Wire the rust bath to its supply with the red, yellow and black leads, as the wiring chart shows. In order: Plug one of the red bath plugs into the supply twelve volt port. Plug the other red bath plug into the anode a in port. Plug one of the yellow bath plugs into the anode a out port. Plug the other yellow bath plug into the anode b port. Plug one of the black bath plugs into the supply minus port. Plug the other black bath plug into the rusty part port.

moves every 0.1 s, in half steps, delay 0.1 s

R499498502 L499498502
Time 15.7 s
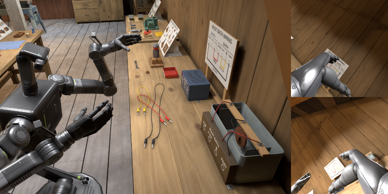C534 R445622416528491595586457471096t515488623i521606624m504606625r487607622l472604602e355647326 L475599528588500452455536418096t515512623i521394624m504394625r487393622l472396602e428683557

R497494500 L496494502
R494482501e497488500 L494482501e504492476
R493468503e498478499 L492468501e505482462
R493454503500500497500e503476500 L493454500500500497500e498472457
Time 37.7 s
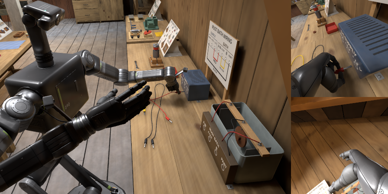C534 R483581379548491587577457453096t515488623i521606624m504606625r487607622l472604602e378617310 L544700561538592490515483403003t519467607i519444608m507454562r490457556l478458551e451663551

L519496501
L518496503
L516498501
hold
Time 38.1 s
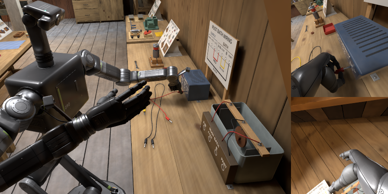C534 R483581379548491587577457453096t515488623i521606624m504606625r487607622l472604602e378617310 L548700561537592489514483402003t519467607i519444608m506454562r490457556l478458551e454662549

hold
L500498500
hold
hold
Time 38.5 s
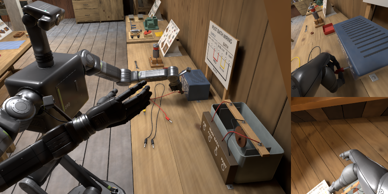C534 R483581379548491587577457453096t515488623i521606624m504606625r487607622l472604602e378617310 L548700561537592489514483402003t519467607i519444608m507454562r490457556l478458551e455662548

L504498498
L508498499500498500500
L512498496500496500500
L512498496
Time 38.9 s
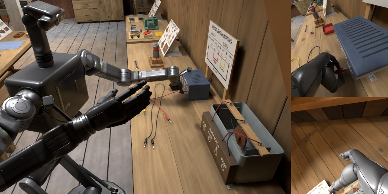C534 R483581379548491587577457453096t515488623i521606624m504606625r487607622l472604602e378617310 L549700561537592490515483403002t519467607i519444608m507454562r490457556l478458551e456661547

L514496498501498498500t501488494i501511494
L514498500t502487493i502513493
L516500501t502485492i503514492
L516500501t502483490i503516490
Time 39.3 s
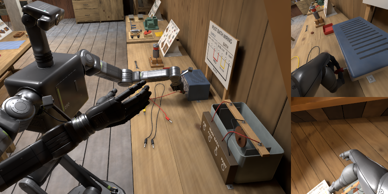C534 R482581379548491587577457453096t515488623i521606624m504606625r487607622l472604602e378617310 L551700561538592491516483403002t519466607i519444608m507454562r490457556l478458551e458661546

L517498500498500499500t503481489i504517489
L517498500i504518488
L520498499
L523498499t504481489
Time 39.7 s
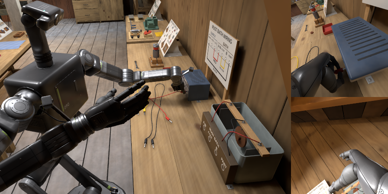C534 R482580378548491587577457453096t515488623i521606624m504606625r487607622l472604602e378617310 L552700562538592490517483403002t517466606i519444608m507454562r490457556l478458551e460661545

L524500500
L522498501
hold
hold
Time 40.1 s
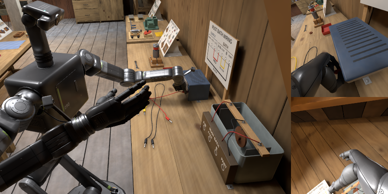C534 R482581378548491587577457453096t515488623i521606624m504606625r487607622l472604602e378617310 L555700562538592490517483403002t517466606i519444607m507454562r490457556l478458551e462660543

hold
hold
L507498500501502498500
L502500501502504494500
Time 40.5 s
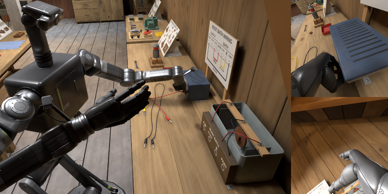C534 R482581378548491587577457453096t515488623i521606624m504606625r487607622l472604602e378617310 L555700562538592490516483403002t518466606i519444607m507454562r490457556l478458551e462660543

L497500500501504491500
L494498501500504493500
hold
Lt502482490i504516490
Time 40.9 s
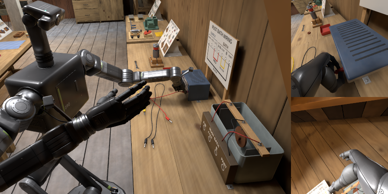C534 R483581379548491587577457453096t515488623i521606624m504606625r487607622l472604602e378617310 L554700562542590490513483402002t519466606i519444608m507454562r490457556l478458551e459661545

Lt501487493i502512493
Lt501491496i502509496m500500499r500499499l500500499
hold
L502498501t500495498i499505497m500501500l501500500
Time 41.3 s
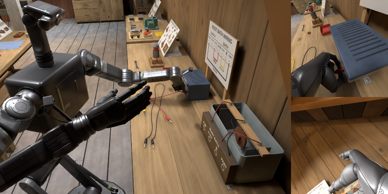C534 R483581378548491587577457453096t515488623i521606624m504606625r487607622l472604602e378617310 L554700562542590490513483402003t520467607i521444609m507454562r490457555l478458550e458661546

L502500501t499500499i499500499m500500501r500501501l500500501
L502500501t500500499
Lt500501499i500499499
Lt500502500i500498500
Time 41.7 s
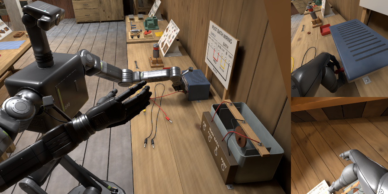C534 R483581378548491587577457453096t515488623i521606624m504606625r487607622l472604602e378617310 L554700562542590490513483402004t519468607i519442608m507455563r490457556l477458551e459661546

Lt500503500i500497500
Lt499508501i499490500m500501504r500502502l501500501
Lt498509499i498491500m500502507r500502506l501502505
Lt498505500m500502507l502503505
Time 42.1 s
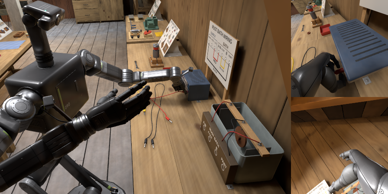C534 R483581379548491587577457453096t515488623i521606624m504606625r487607622l472604602e378617310 L554700562542590490513483402013t519474607i519436608m507455565r490459557l478458552e459661546

Lt499500499m500501507l501502505
Lt499498500r500500502l500500503
Lt500498500r500500502l500500503
L500498497m500499502r500500502
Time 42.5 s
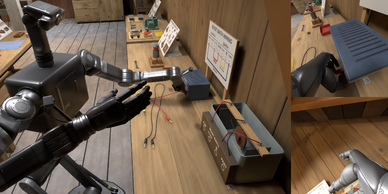C534 R483581379548491587577457453096t515488623i521606624m504606625r487607622l472604602e378617310 L554700562542590490513483402016t517476606i517432608m507457573r490460563l478461558e459661546

Lr500500502
Lm500500501r500500502
hold
hold
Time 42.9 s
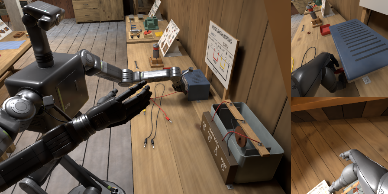C534 R483581379548491587577457453096t515488623i521606624m504606625r487607622l472604602e378617310 L554700562542590490513483402016t517475607i517432608m507456574r490460565l479461559e459661546

L491476499
L480454498
L462446498501504498500
L446456494501510498500e451494546
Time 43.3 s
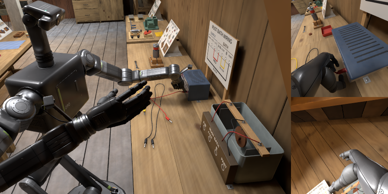C534 R483581378548491587577457453096t515488623i521606624m504606625r487607622l472604602e378617310 L552695562543590490513483402016t517475607i517432608m507457575r490460566l479461559e457661547

L422466486503516500500e427494559
L408472477503524500500
L419484465504530501500
L442490457506536499500
